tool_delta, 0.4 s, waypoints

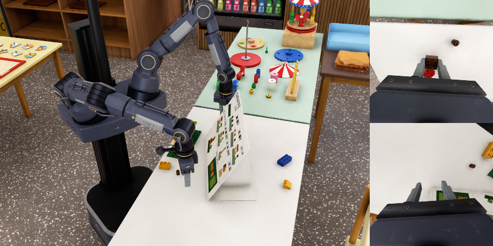R -42 983 1017, 0 100 0, -17 0 99, 52. L 156 1073 1567, 0 100 0, 92 0 -40, 31. Base. Camera 1118, -3 58 81, 100 5 0

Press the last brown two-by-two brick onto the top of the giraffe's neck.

R500500500500500500500 L365437432500500497490 B500500500
